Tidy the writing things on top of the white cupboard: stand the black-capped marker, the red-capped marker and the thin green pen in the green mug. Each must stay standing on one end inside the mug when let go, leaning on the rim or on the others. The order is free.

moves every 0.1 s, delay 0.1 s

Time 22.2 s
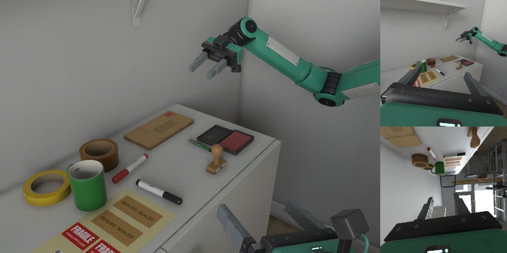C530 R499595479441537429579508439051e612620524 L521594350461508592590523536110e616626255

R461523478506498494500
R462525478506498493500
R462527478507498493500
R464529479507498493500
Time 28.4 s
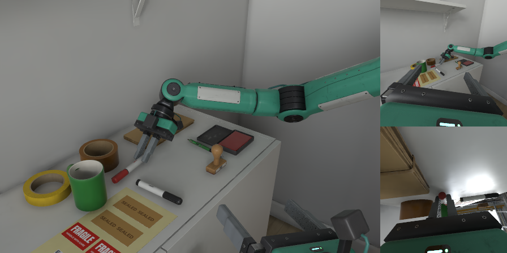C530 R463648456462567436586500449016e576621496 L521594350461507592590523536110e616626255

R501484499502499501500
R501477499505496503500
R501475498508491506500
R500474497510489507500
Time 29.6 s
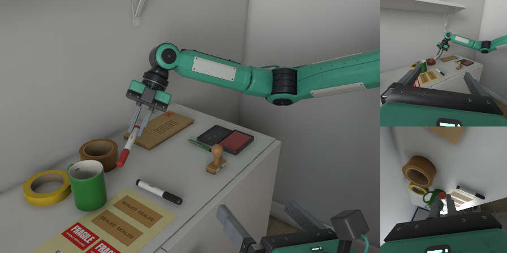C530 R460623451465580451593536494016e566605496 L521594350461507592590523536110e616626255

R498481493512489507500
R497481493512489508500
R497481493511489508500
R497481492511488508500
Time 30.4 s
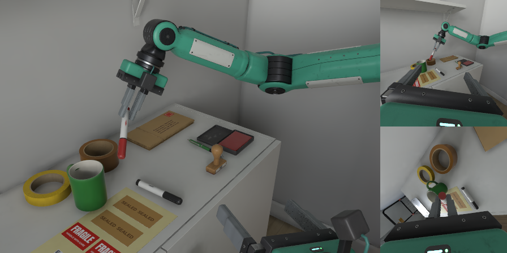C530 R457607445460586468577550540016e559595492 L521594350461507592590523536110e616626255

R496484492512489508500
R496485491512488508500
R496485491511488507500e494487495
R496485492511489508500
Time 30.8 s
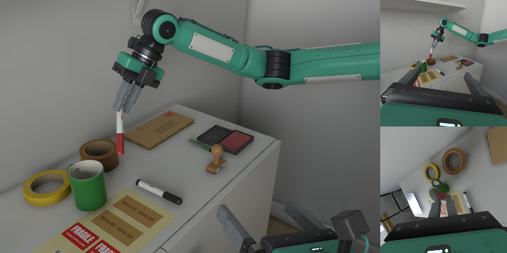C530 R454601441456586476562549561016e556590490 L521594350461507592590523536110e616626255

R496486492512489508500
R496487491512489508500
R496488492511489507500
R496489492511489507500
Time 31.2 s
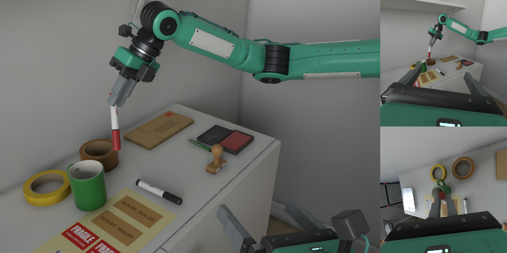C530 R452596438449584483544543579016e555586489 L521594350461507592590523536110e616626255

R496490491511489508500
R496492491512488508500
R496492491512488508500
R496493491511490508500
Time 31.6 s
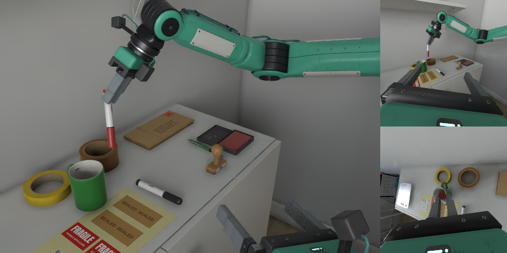C530 R450592434442581488524531592016e553583487 L521594350461507592590523536110e616626255

R497496492509491506500
R498498494507492505500
R499499496505495504500
R500500498503497502500
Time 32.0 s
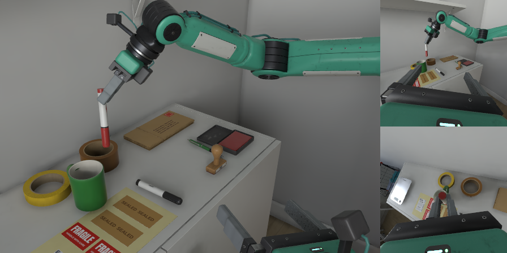C530 R448591431437577490510521597016e553583487 L521594350461507592590523536110e616626255

hold
hold
hold
R493498499
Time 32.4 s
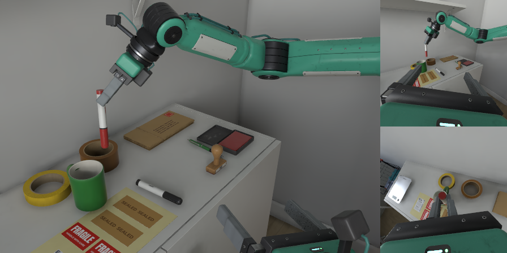C530 R447591431436576490508519598016e553583487 L521594350461507592590523536110e616626255

R484500497500500501500
R478505494
R476510492499500502500
R482519491
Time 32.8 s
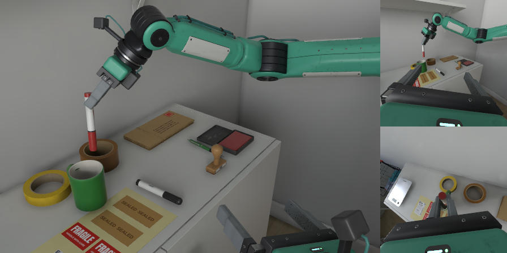C530 R438594428435576489507520598016e550582479 L521594350461507592590523536110e616626255

R491527492e498508489
R496531494
R499532495
R501533494
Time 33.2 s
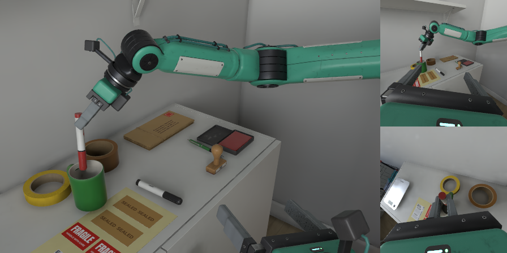C530 R435607425435575490507520598016e550587476 L521594350461507592590523536110e616626255

R501532494
R501528495
R501523496
R501514498
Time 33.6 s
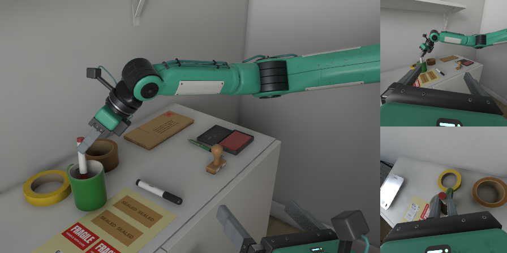C530 R435620423435575489507520598016e551593474 L521594350461507592590523536110e616626255

R501508499
hold
hold
hold
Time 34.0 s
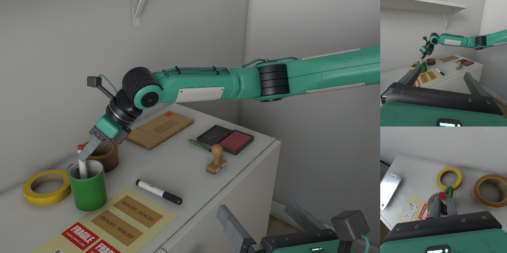C530 R435622422435575490507520598016e551594474 L521594350461507592590523536110e616626255

R502498500499500500517
hold
hold
hold
R503496501
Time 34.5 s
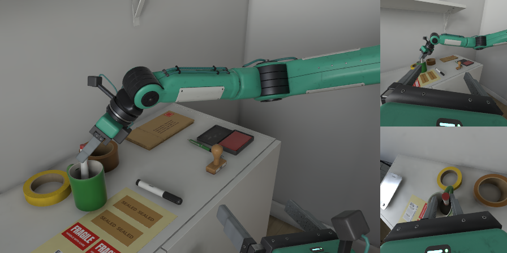C530 R435622422435575489507521598033e551595474 L521594350461507592590523536110e616626255

R507489502
R512481503500500500506
R517474503e502492513
R517474502500500500510e502490513
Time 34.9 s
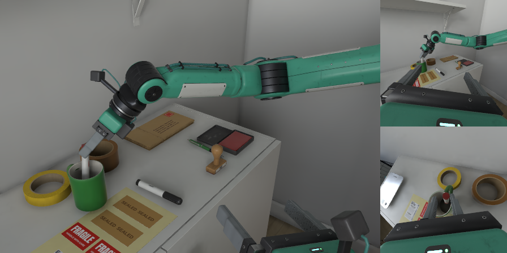C530 R439617423435575489507521598039e552593479 L521594350461507592590523536110e616626255

R514478502
R510485502
hold
R502498500
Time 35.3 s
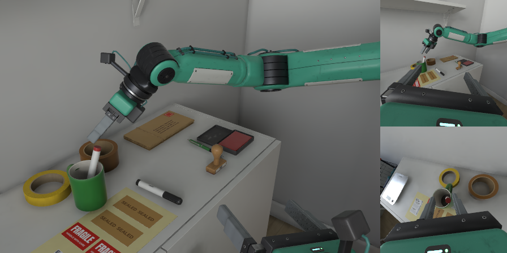C530 R443608424435575489507521598044e553590482 L521594350461507592590523536110e616626255

hold
hold
R504500499503497500500
R508501499507493499500
R511502498510490498500
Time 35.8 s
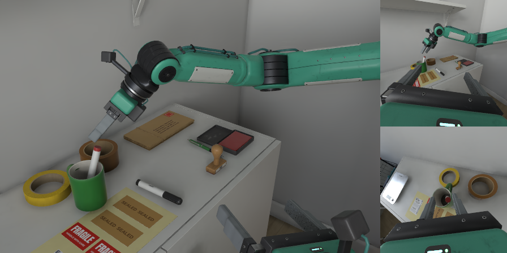C530 R444609424436576489504517598044e553590483 L521594350461507592590523536110e616626255

R514503498512488498500
R515504497512487497500
R515504498512486497500
R514504497513486497500
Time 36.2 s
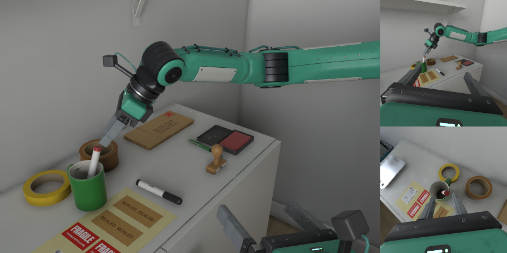C530 R450611423440580491486500599044e553588485 L521594350461507592590523536110e616626255

R514504497513487497500
R514504497513487497500
R514504498513487497500
R514504498512486497500
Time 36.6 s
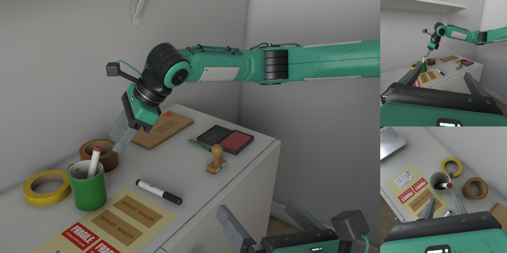C530 R456613421445584496465482592044e553586485 L521594350461507592590523536110e616626255

R514505498512486497500
R513505499513487498500
R513504499513487498500
R513504498513487497500
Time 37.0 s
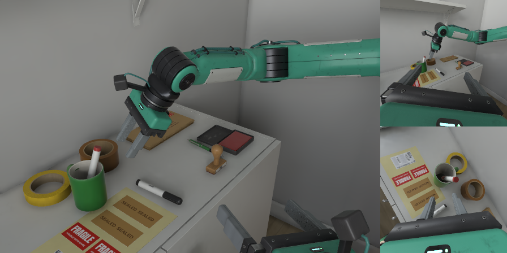C530 R461615421449586501446467578044e553585486 L521594350461507592590523536110e616626255

R513505498513487497500
R513505498512486497500
R513505499512486497500e498493499
R512505499513487497500
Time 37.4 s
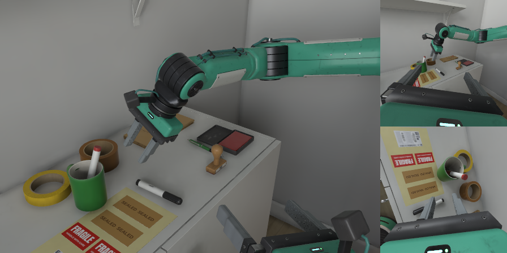C530 R467618420452588507430457557044e553582486 L521594350461507592590523536110e616626255

R512505498513487498500
R512505498513486498500
R512505499512487497500
R512505499512487497500
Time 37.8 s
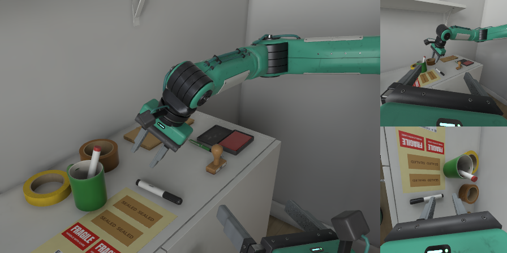C530 R471620419453587515419451532044e552580486 L521594350461507592590523536110e616626255

R511506499513487497500
R511506499513486497500
R511506498513486497500
R510505499512487498500
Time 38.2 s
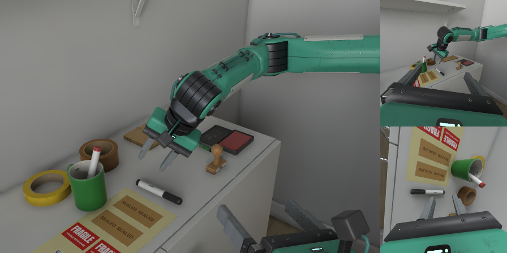C530 R476623418454586522413452505044e551579485 L521594350461507592590523536110e616626255

R510506499512487498500
R510506499513487497500
R510506499513487497500
R509507499513486497500
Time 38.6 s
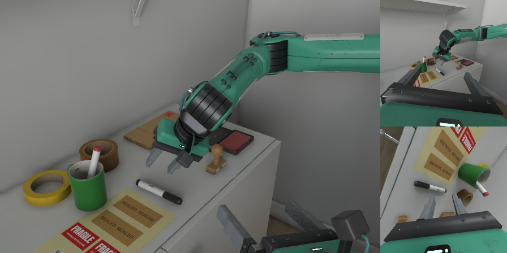C530 R480626418452583529412457478044e551578484 L521594350461507592590523536110e616626255

R509507499512486498500
R509507499512487498500
R508507500513487497500e497495494
R507507500513487497500e497495494
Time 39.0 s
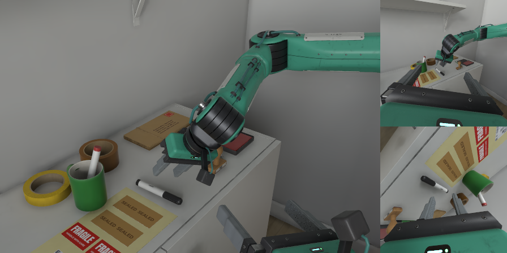C530 R483630417449579534418467453044e550576482 L521594350461507592590523536110e616626255

R507508500512486498500e498496496
R507509500512486497500
R506509500512487497500
R505509500512487498500
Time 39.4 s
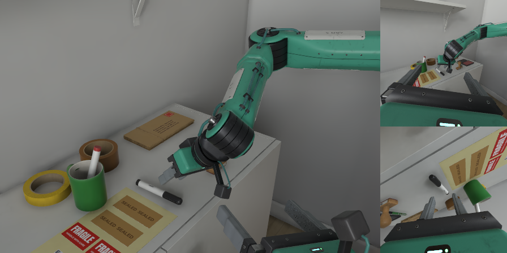C530 R486634417445575537429482432044e550575481 L521594350461507592590523536110e616626255

R504510500512487498500
R503511501511488498500
R502512501509490498500
R501513501505494499500
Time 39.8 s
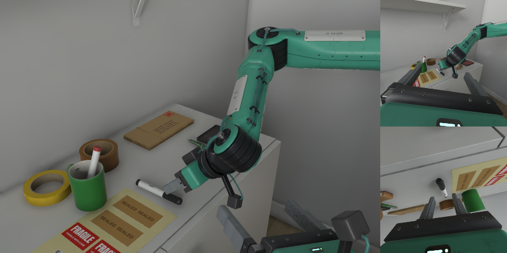C530 R487639417440570539443497418044e549575480 L521594350461507592590523536110e616626255

R500513502
R500508502500500500500
hold
hold
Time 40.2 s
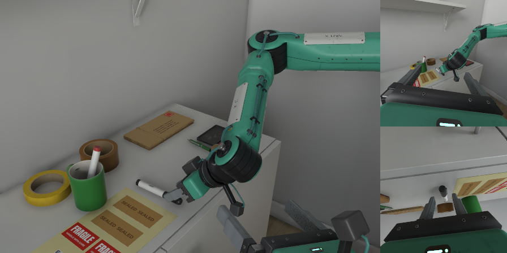C530 R487643418439569539446500416044e549576480 L521594350461507592590523536110e616626255

hold
R497505503500501500500
R493510505500502500500
R494511504500503499500
R498509502
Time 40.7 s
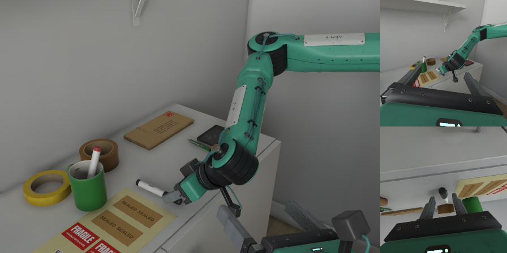C530 R485646419440569541444500417044e549578479 L521594350461507592590523536110e616626255

R500505501
hold
hold
hold
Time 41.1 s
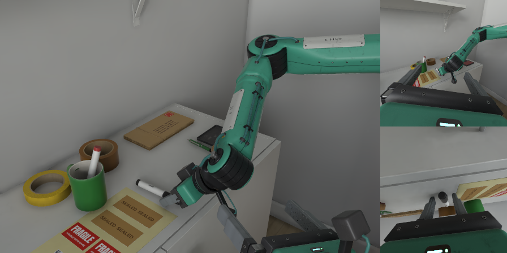C530 R484648419441570541443501418044e549579478 L521594350461507592590523536110e616625255

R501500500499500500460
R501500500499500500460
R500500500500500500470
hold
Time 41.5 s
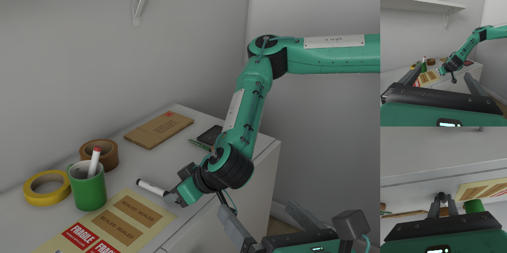C530 R484648419441570541443501418019e549579478 L521594350461507592590523536110e616626255

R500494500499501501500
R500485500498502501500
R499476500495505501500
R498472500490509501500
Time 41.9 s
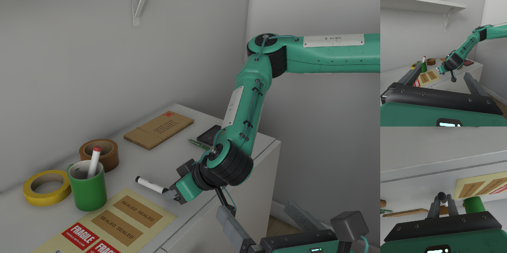C530 R484643419442571541440497420020e549577479 L521594350461507592590523536110e616626255

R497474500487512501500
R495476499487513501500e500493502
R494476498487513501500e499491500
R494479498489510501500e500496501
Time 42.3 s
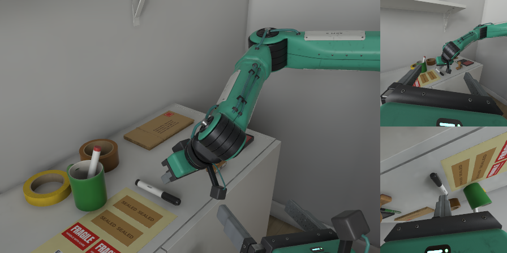C530 R481632418448578536426481435000e549574481 L521594350461507592590523536110e616626255

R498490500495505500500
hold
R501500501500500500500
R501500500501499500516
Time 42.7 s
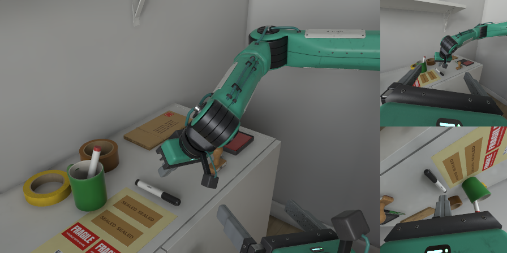C530 R481630418450579535423478440000e550574482 L521594350461507592590523536110e616626255

R502502500504497500500
R503506500507495500537
R506515498511493499500
R508522497513491499507
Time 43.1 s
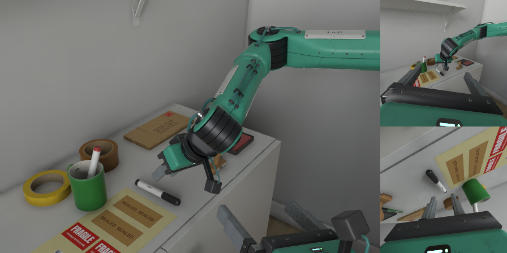C530 R482633418448576539428486432043e549574479 L521594350461507592590523536110e616626255

R506522498513491499500
R504518499511492499500
R503512500507494499500
R501507501504497500500
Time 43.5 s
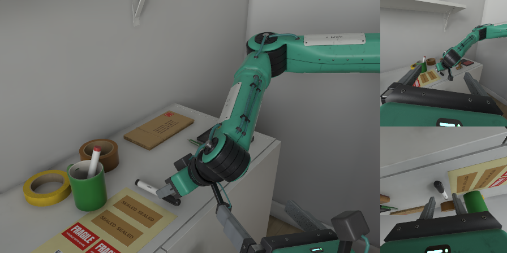C530 R483642417444570545436498423044e548577475 L521594350461507592590523536110e616626255

hold
R501500500501499500500
hold
hold
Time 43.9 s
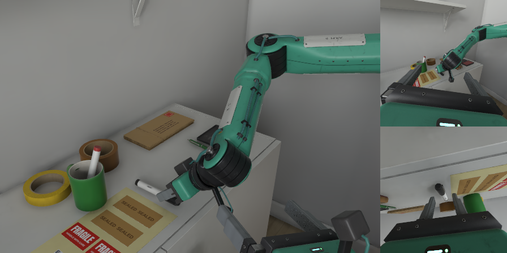C530 R483642417443569545438500422044e548577475 L521594350461507592590523536110e616626255

R503505502499499500500
R504511503499498500500
R503512503500498500500
R502508502500498500500
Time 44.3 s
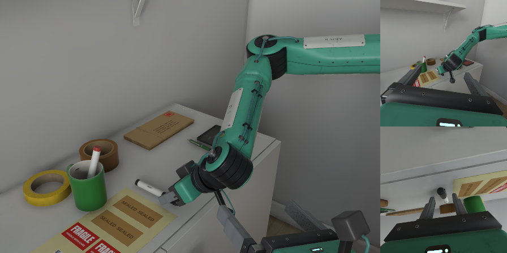C530 R484646418443569544439500420044e548579476 L521594350461507592590523536110e616626255

R501504501
hold
R501499500
hold
R501499500500500500460
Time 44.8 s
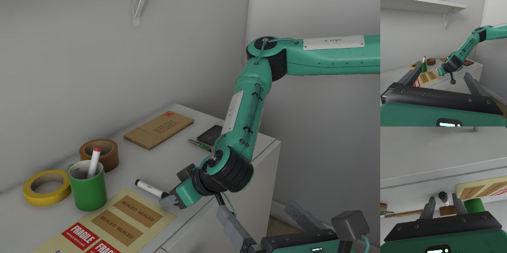C530 R484648418442569543440500420044e548580476 L521594350461507592590523536110e616626255

R501499500500500500460
R501499501500500500460
R500499501500500500479
R500497501
